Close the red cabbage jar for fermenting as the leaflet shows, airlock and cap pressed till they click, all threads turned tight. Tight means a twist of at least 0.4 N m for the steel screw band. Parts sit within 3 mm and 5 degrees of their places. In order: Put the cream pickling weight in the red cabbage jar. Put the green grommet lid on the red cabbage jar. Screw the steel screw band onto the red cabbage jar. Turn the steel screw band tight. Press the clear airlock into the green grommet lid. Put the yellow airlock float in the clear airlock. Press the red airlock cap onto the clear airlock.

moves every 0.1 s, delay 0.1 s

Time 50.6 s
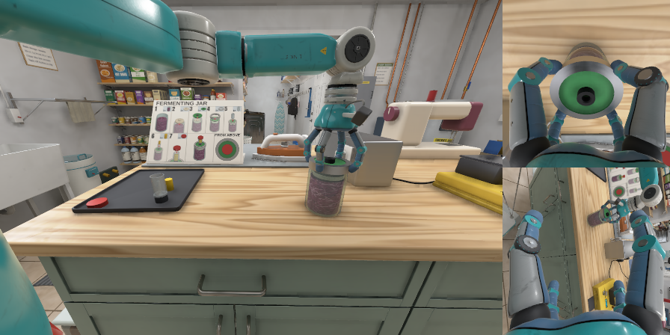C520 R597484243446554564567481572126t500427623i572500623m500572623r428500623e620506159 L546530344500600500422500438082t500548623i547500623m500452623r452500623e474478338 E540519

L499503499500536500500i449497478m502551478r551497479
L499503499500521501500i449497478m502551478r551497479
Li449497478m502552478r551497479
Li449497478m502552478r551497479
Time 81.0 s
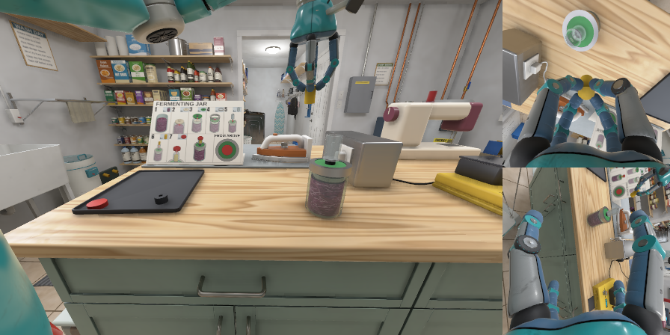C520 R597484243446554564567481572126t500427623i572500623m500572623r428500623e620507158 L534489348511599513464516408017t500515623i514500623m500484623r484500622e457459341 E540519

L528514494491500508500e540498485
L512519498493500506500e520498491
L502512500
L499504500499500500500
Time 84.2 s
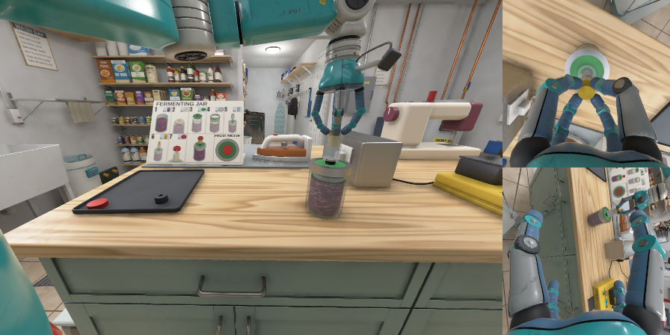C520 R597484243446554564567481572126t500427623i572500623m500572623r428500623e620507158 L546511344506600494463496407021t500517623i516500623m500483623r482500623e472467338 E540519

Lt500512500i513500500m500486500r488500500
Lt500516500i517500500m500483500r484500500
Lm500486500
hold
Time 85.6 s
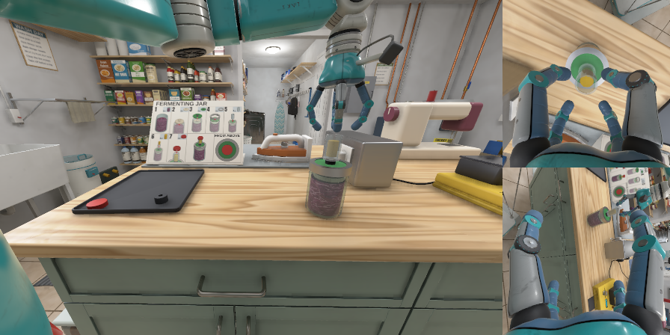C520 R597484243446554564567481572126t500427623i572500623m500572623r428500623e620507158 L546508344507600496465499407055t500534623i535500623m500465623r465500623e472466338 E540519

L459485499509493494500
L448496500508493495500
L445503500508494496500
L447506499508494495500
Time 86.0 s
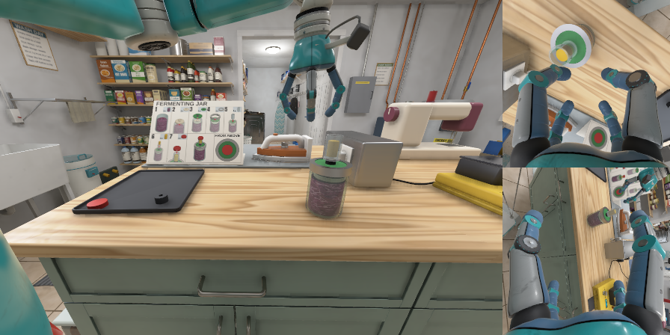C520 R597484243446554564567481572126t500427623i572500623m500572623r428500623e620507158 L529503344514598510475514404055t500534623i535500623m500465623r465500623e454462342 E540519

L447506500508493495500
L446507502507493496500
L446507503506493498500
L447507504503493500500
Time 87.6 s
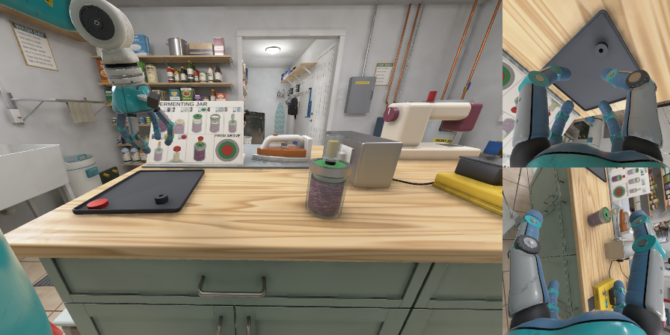C520 R597485243446554564567481572126t500427623i572500623m500572623r428500623e620507158 L438520351501596526514526404055t500534623i535500623m500465623r465500623e380447302 E540519

L449513493491494500500
L450514491492494500500
L452517490492495500500
L455523490492494500500
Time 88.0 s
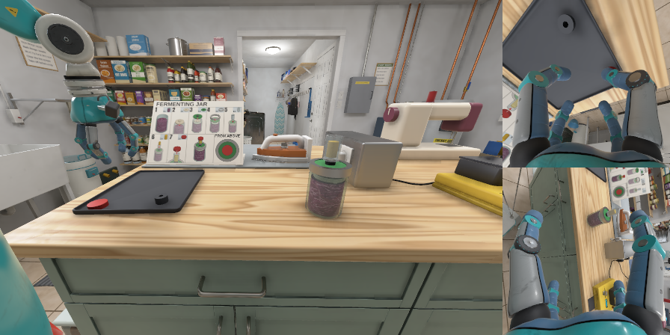C520 R597485243446554564567481572126t500427623i572500623m500572623r428500623e620507158 L416527347500599514522514403056t500534623i535500623m500465623r465500623e377442290 E540519

L461529492491494500500e498504502
L475530495492494500500
L489525498494496500500
L497514499496498500500
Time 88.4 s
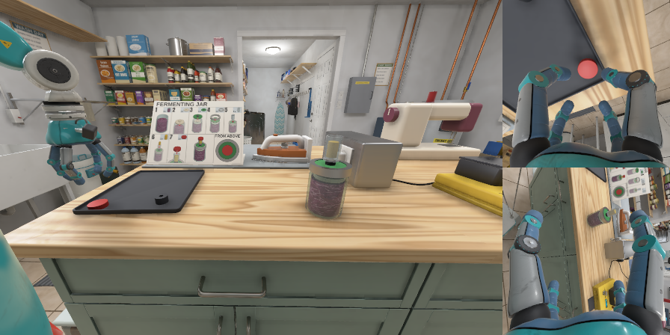C520 R597485243446554564567481572126t500427623i572500623m500572623r428500623e620507158 L402539344500600502530502405056t500534623i535500623m500465623r465500623e376443290 E540519

hold
hold
hold
L500501500500496500500t500498500i498500500m500502500r502500500
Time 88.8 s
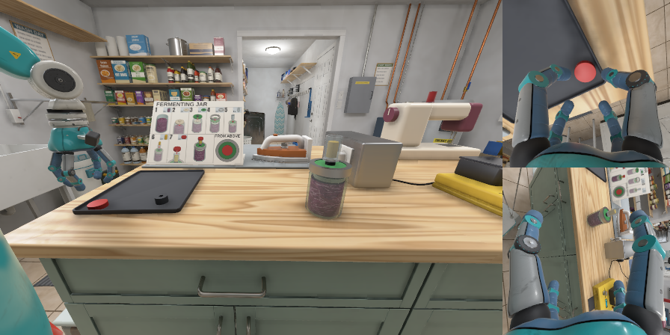C520 R597485243446554564567481572126t500427623i572500623m500572623r428500623e620507158 L402541344500600500531500405056t500534623i535500623m500465623r465500623e377444293 E540519

L500503501500492500500t500496499i494500499m500506499r505500499
L499504502500489500500t500499500i498500500m500502500r502500500
L499505502500486500500t500496499i494500498m500506498r506500499
L499507502500485500500t500501500i501500500m500499500r499500500
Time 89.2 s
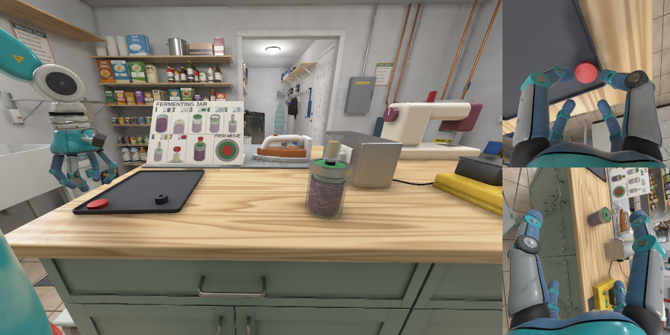C520 R597485243446554564567481572126t500427623i572500623m500572623r428500623e620507158 L402543345500600500543500410050t500532623i531500623m500469623r468500622e377444294 E540519

L499507502500484500500r499500500
L499507502500484501500t500502501i503500501r498500501
L499507502500484501500
L500507502501486500500
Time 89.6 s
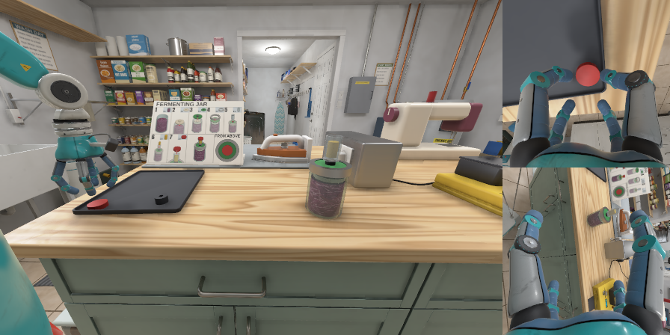C520 R597485243446554564567481572126t500427623i572500623m500572623r428500623e620507158 L402547346500600499563500422051t500533623i532500623m500468623r468500623e378445297 E540519

L499507501500489500500
L499511501500494500500
L500514501
L500510500
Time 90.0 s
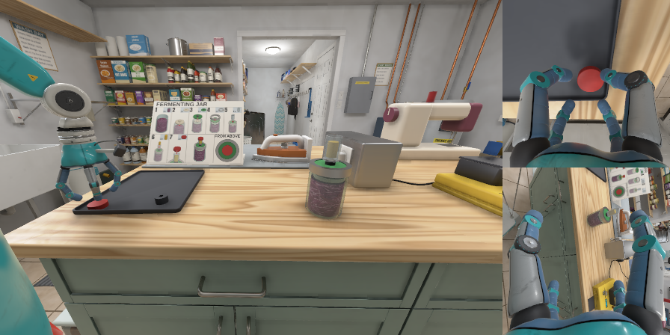C520 R597485243446554564567481572126t500427623i572500623m500572623r428500623e620507158 L401551346500600500573500432051t500533623i532500623m500468623r468500623e379447300 E540519

hold
hold
hold
L500502499
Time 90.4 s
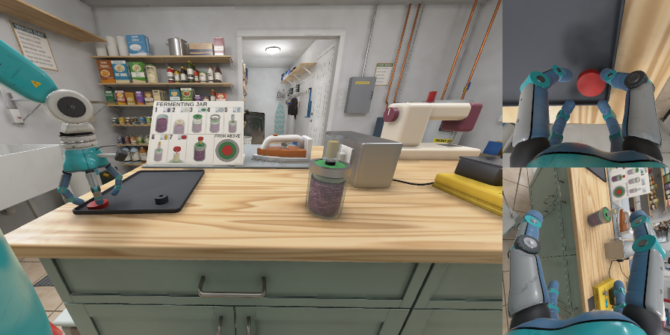C520 R597485243446554564567481572126t500427623i572500623m500572623r428500623e620507158 L401553346500600500573500432051t500533623i532500623m500468623r468500623e379448302 E540519

L500506499
L500508499
L500507500
L500504500
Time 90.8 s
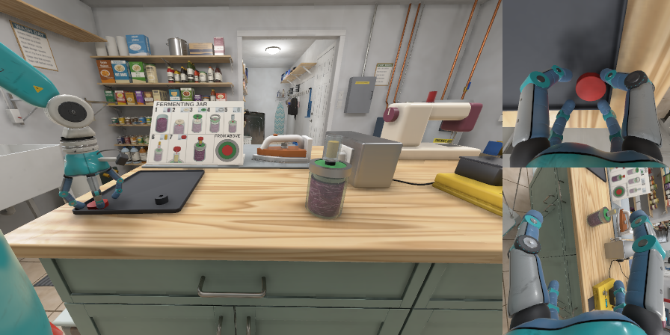C520 R597485243446554564567481572126t500427623i572500623m500572623r428500623e620507158 L402556346500600500573500432051t500533623i532500623m500468623r468500623e380449303 E540519

L500501499
hold
hold
Lt500495500i496500500m500504500r504500500
Lt500494500i495500500r505500500
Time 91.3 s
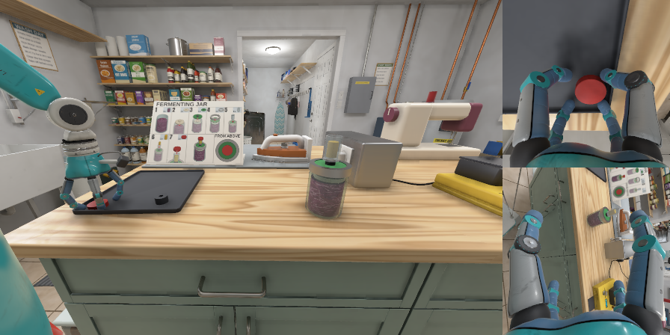C520 R597485243446554564567481572126t500427623i572500623m500572623r428500623e620507158 L402557346500600500573500432051t500533623i532500623m500468623r468500623e380449304 E540519

Lm500504500r505500500
Lt500494500i495500500m500504500r505500500
Lt500494500i495500500m500504500r505500500
Lt500494500i495500500m500504500r505500500
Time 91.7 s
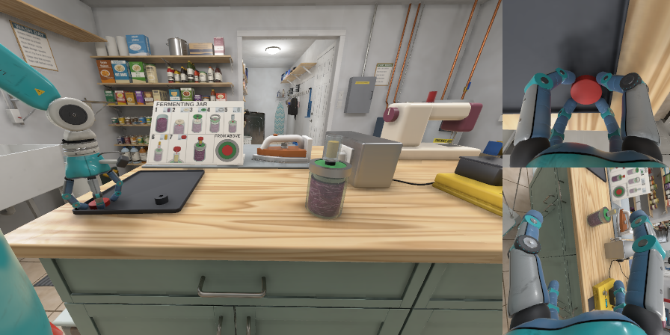C520 R597485243446554564567481572126t500427623i572500623m500572623r428500623e620507158 L402557346500600500573500432040t500526623i527500623m500472623r473500623e380449304 E540519

Lt500499500i495500500m500499500r501500500
Lt500487494i483500492m500518493r518500492
Lt500475485i467500479m500534480r534500479
Lt500467477i458500466m500544467r544500465
Li460500469r543500466
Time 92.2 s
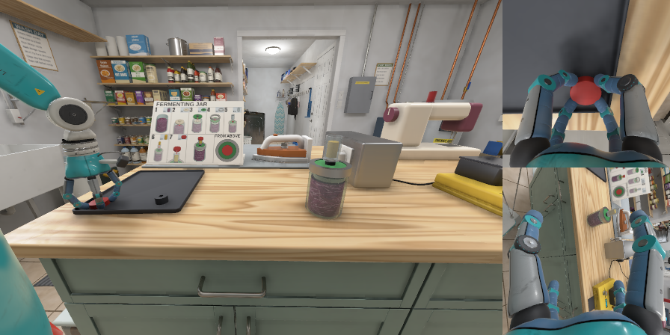C520 R597485243446554564567481572126t500427623i572500623m500572623r428500623e620507158 L402557346500600500573500432035t500522623i523500622m500474623r475500623e380449304 E540519

Lt500470479i461500470r542500467
Lt500470480i461500471
Lr542500468
hold
L500496500
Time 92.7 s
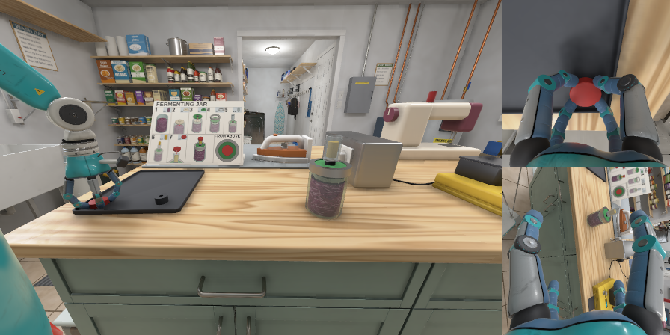C520 R597485243446554564567481572126t500427623i572500623m500572623r428500623e620507158 L402557346500600500573500432033t500521622i522500621m500474622r476500622e380449304 E540519

L500483500
L500468500502500500500e493489478
L505455500505500499500
L512450501508500499500
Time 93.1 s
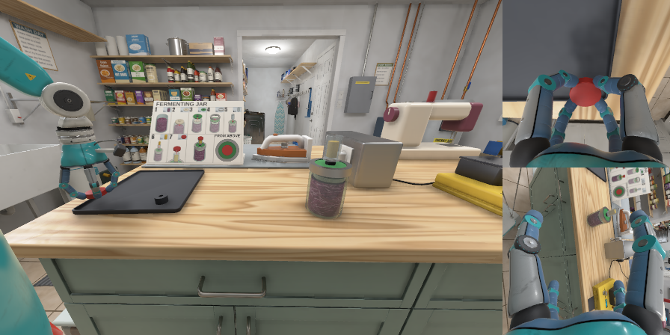C520 R597485243446554564567481572126t500427623i572500623m500572623r428500623e620507158 L402548346500600502573501432033t500521622i522500621m500474622r476500622e379447299 E540519

L525456505509500500500
L539465508508500500500
L547472510508500500500
L550476510508500499500
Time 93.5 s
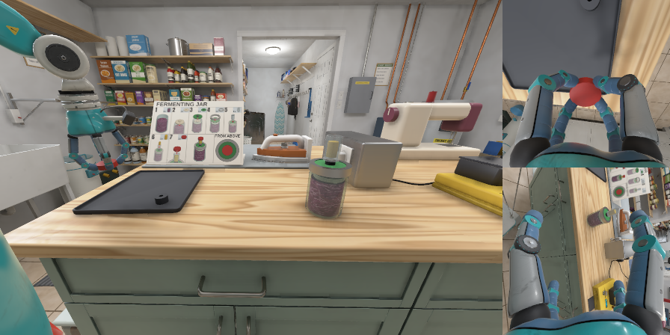C520 R597485243446554564567481572126t500427623i572500623m500572623r428500623e620507158 L415530349500599515573510432033t500521622i522500621m500474622r476500622e377442290 E540519

L550477508508500499500
L550478505508500499500
L551479503507500499500
L552480501505500498500
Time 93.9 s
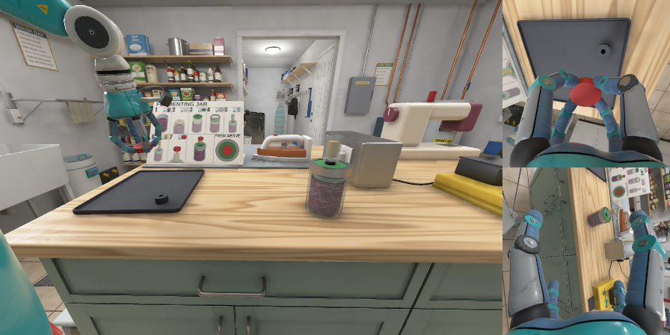C520 R597485243446554564567481572126t500427623i572500623m500572623r428500623e620507158 L437521352501597526573517434033t500521622i522500621m500474622r476500622e380444299 E540519

L552480498503501497500t500471480i461499471m499542468r542499467
L552481496500501496500i461499471m499542468r542499467
L552481493499501495500i461499471m499542468r542499467
L553482492499501495500i461498471m499542468r542499467
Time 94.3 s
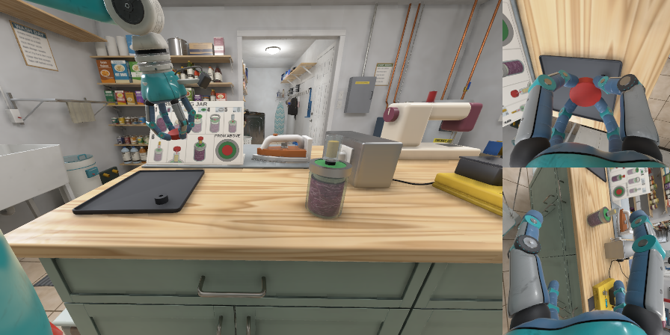C520 R597485243446554564567481572126t500427623i572500623m500572623r428500623e620507158 L460513352506596529573515434033t500521622i522500621m500474622r476500622e387451314 E540519

L552483491499501495500i461498472m499542468r542498468e535513535
L552483490499500495500i461498472m499542468r542498468
L551483490499500496500i461498472m498542468r542498468
L552484490499501496500i461498471m498542467r542498467
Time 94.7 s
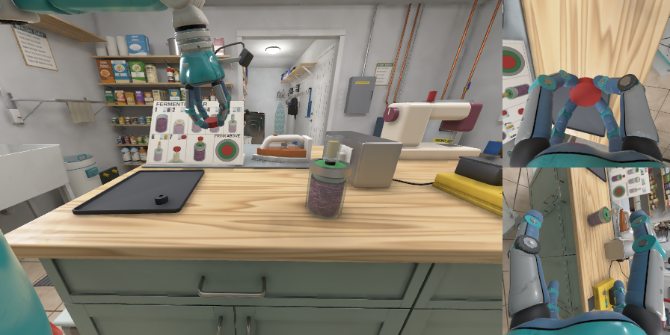C520 R597485243446554564567481572126t500427623i572500623m500572623r428500623e620507158 L482506348513595527574509433033t500521622i522500621m500474622r476500622e401457329 E540519

L552484492498501496500i461498471m498542467r542498467
L553483493497501497500t500471481i461498472m498542468r542498468
L553484494495500501500i461498472m498542468r542498468e559498514
L554484495494500505500i461498472m498542468r542498468
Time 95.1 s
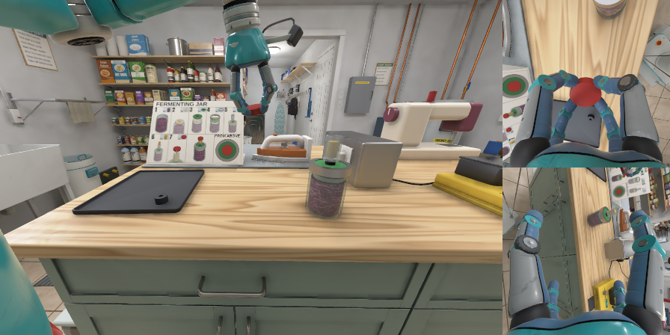C520 R597485243446554564567481572126t500427623i572500623m500572623r428500623e620507158 L506499345517596523573503432033t500521622i522500621m500475622r476500622e423461340 E540519

L554484496493500506500i461498472m498542468r542498468
L554487497493500505500i461498472m498542468r542498467
L553494498492500506500i461498472m498542468r542498467
L551503499491500507500i461498472m498542468r542498467
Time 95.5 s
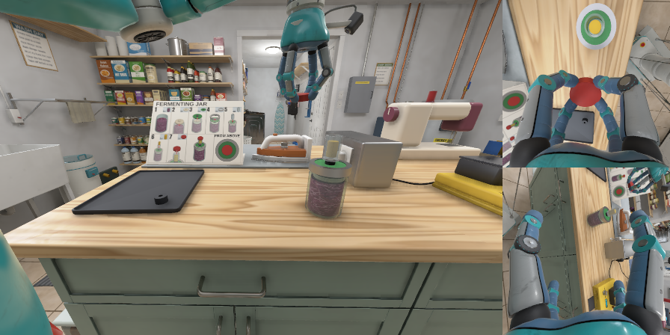C520 R597485243446554564567481572126t500427623i572500623m500572623r428500623e620507158 L529494344509599511573501432033t500521622i522500621m500475622r476500622e451459342 E540519

L535514499492500506500i461498472m498542468r542498467
L516520500494500504500i461498472m498542467r542498467
L503515501i461498472m498542467r542498467
L499504500499500500500i461498472m498542467r542498467
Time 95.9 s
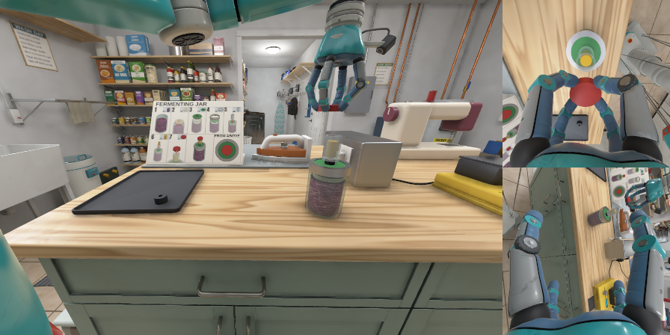C520 R597485243446554564567481572126t500427623i572500623m500572623r428500623e620507158 L541501343500600500573500432033t500521622i522500621m500475622r476500622e471461337 E540519

Li461498472m498542467r542498467
Li462498472m498542467r542498467
L500500500i462498472m498543467r542498466
L505506499i462498472m498543467r542498466
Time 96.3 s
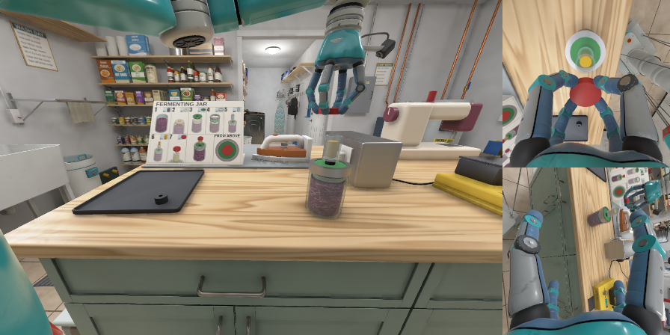C520 R597485243446554564567481572126t500427623i572500623m500572623r428500623e620507158 L542501343500600500573500432033t500521622i522500621m500475622r476500622e471462337 E540519

L511513498i462498472m498543467r542498466
L512516499i462498472m498542467r542498467
L509517499i462497472m498542467r542498466
L504515499i462497472m498543466r542498466
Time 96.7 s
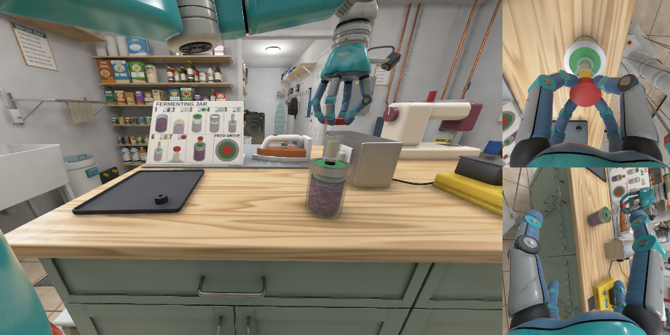C520 R597485243446554564567481572126t500427623i572500623m500572623r428500623e620507158 L546507343500600500573500432033t500521622i523500621m500475622r476500622e475465336 E540519

L500514499i462497472m498543466r542498466
L499513499i462497473m498543467r542498467
L499511499i462497472m498542467r542498466
Li462497473m498542469r542498466
